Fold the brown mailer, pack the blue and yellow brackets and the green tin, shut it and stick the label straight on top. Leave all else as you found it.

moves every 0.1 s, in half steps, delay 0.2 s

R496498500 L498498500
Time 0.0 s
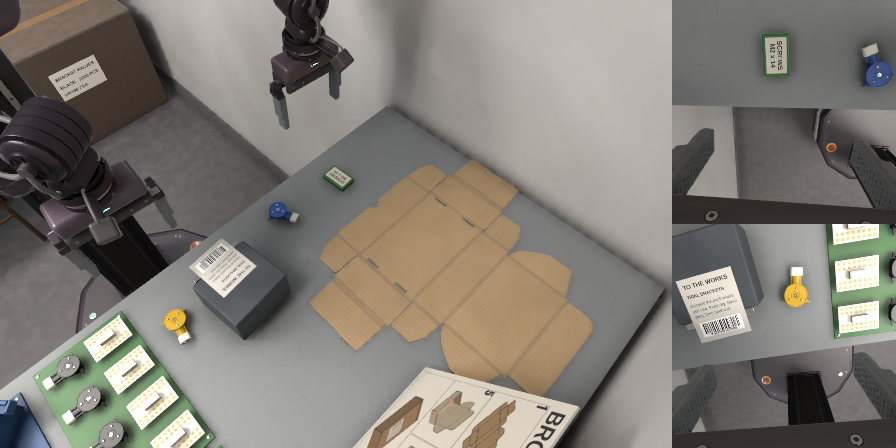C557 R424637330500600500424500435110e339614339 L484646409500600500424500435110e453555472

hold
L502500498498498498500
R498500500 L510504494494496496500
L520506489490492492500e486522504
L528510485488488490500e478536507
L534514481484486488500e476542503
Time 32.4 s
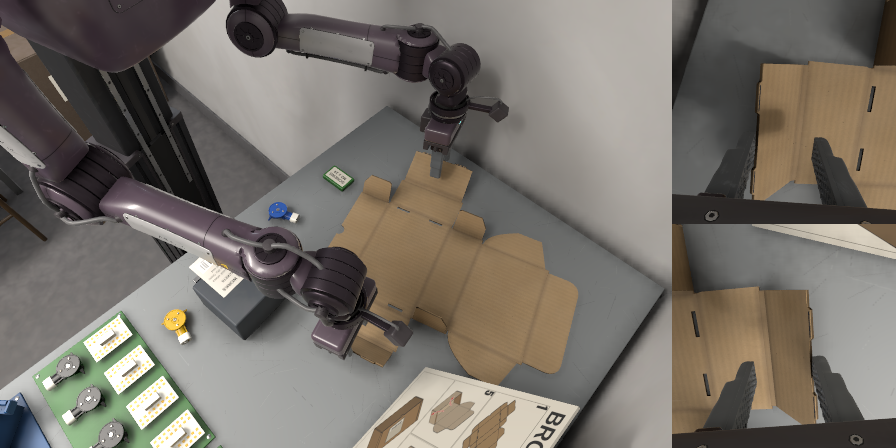C557 R504673311513599502454508412044e413616343 L548673395505599488454492412045e461616432

R485526476 L510526524
R486524478 L510524524
R485510476 L511510526
R485496476 L509496526
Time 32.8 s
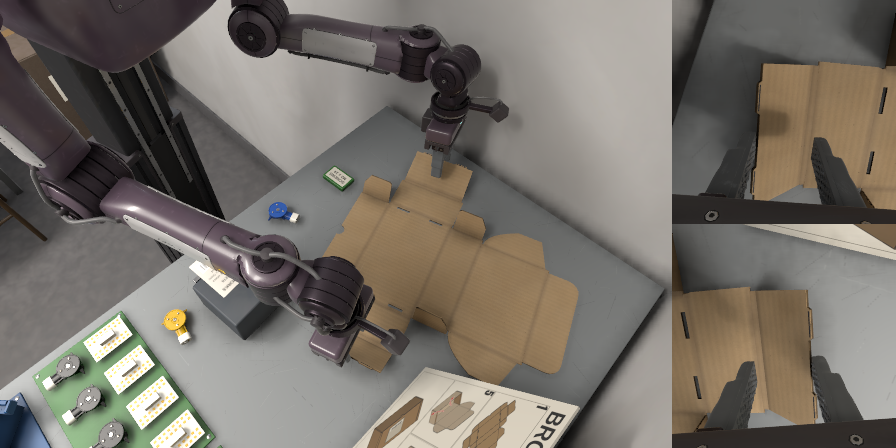C557 R501678306513599503454509412044e413616344 L550678399505599487454491412044e463616433

R489492485 L505492515
hold
hold
hold
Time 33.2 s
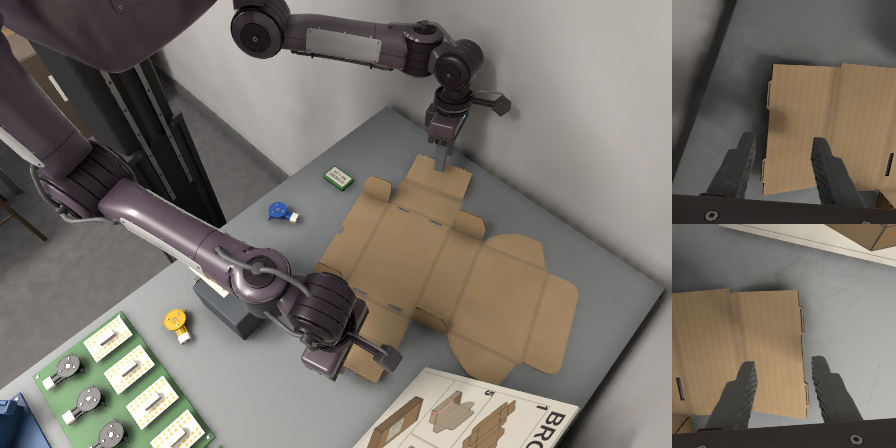C557 R499677303513599504454510412044e413616344 L552677403505599486454490412044e463616432

R512492521495474502538 L470492511516526491500
R521486543489448505500 L439484520529552481500
R525484557486436504500 L418486523531564482500
R528488564489434505500 L414490518530566489500
R535496570492430506500 L409498516528570494500
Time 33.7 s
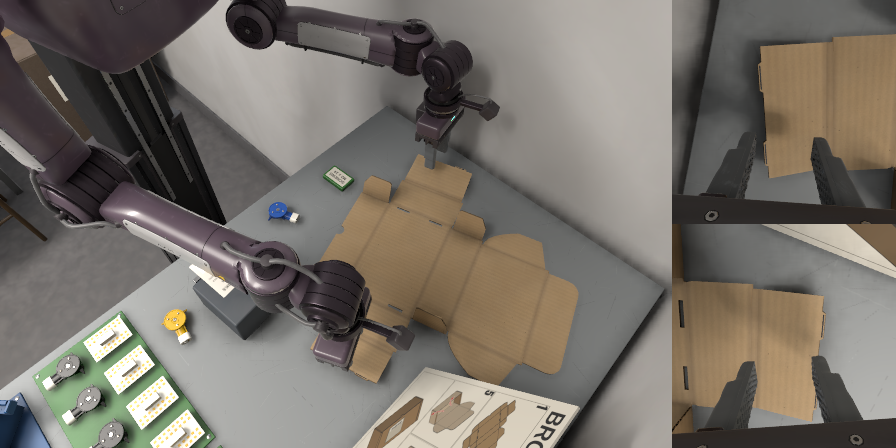C557 R503675309511599501477504403056e413616340 L544675405512599498433507426044e457615450

R542504575493428505500 L404504514526572499500
R545506578494426507500 L401506509521574504500
R546506576496428506500 L403508503517572508500
R550508563498434505500 L414510494509566511500
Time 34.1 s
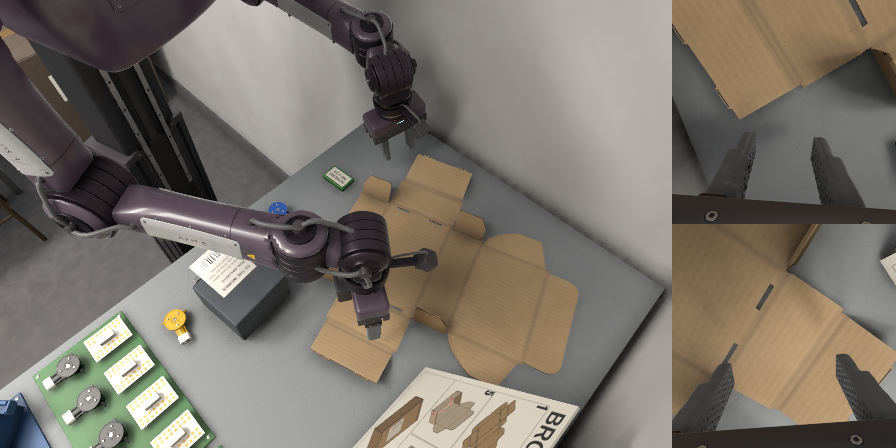C557 R513675327505600499538497407082e421615336 L521675409519598511404521481044e458608472

R553510546500440504500 L429510483503558512500
R560514526500448504500 L445510465496550511500e516500502
R562516512501456502500 L458512455491544510500e517508490
R560514502503462501500 L468512453488538512500e513510485
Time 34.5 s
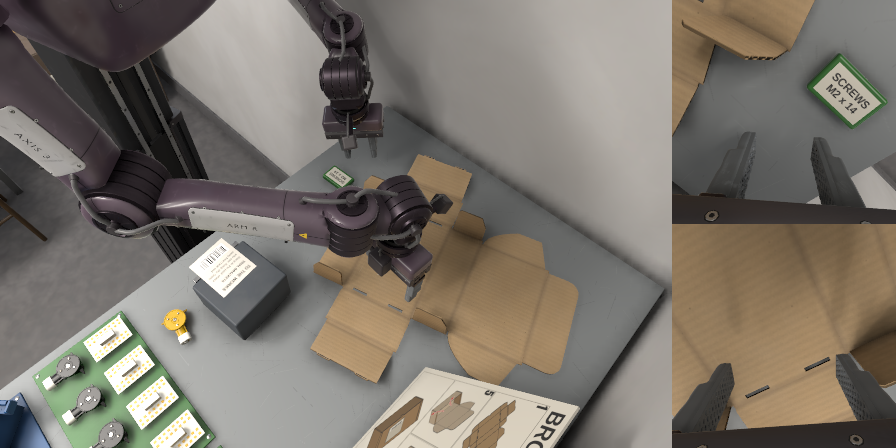C557 R523678337502600499573498431082e437610334 L506677406516598508403514522044e462604479

R551512497503470501500 L474510457487532510500e510506487
R530506498501482502500 L483504472492518506500e508504492
Le500504496
hold
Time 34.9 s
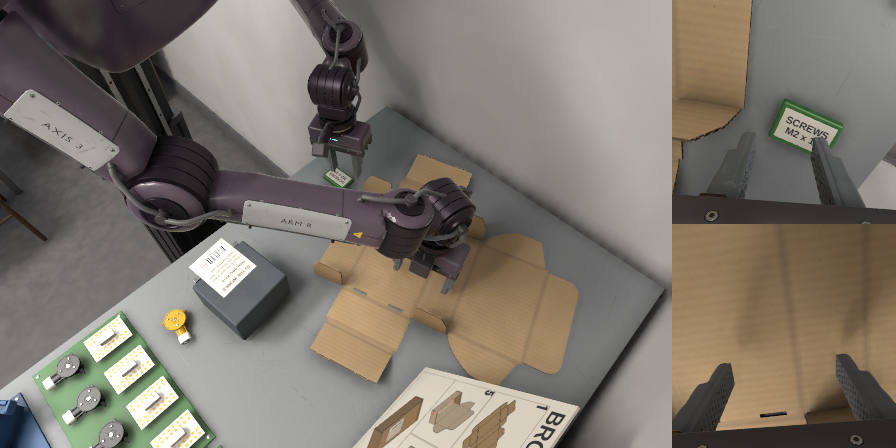C557 R536681337500600500588500452082e452600332 L500680397509599496412510546044e465605477

hold
hold
hold
R497498497
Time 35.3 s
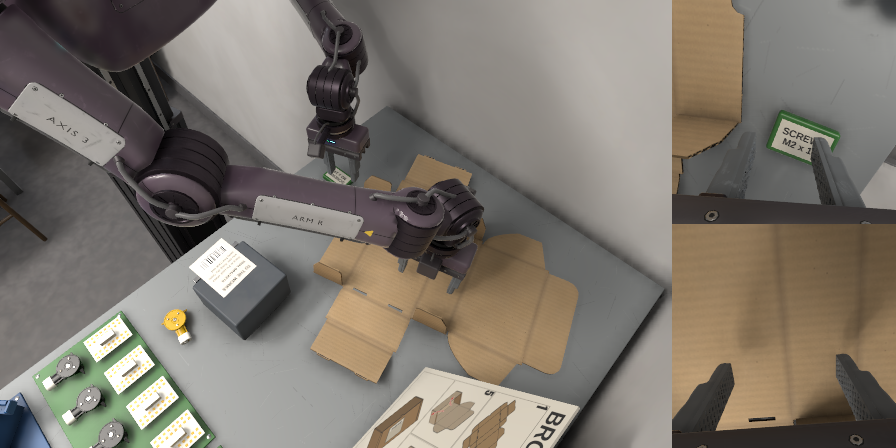C557 R536681338500600500589500453082e451600332 L499680397509600496412510546044e465605477

hold
L497500499
hold
hold
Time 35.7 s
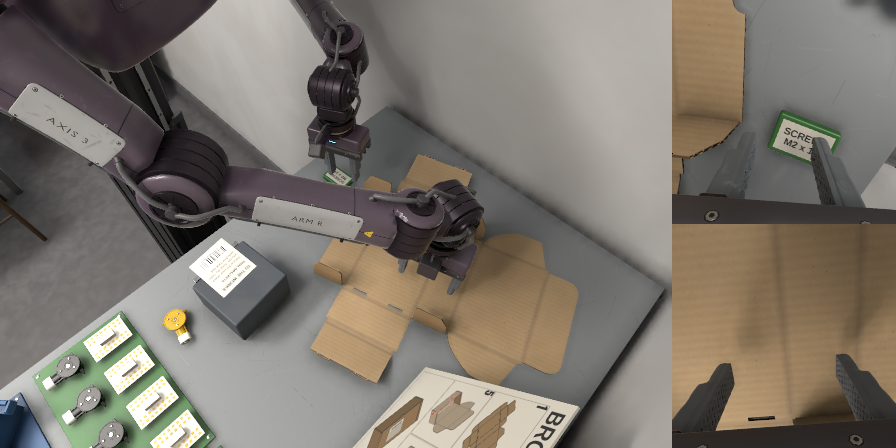C557 R536681337500600500588500453082e451601332 L500680397509600496412510546044e465606476

R496512500 L504500498499502498500
R495526498499502498500 L509500496
R497526499 L510500493
R497522499 L510498493
R492518501 L508498494
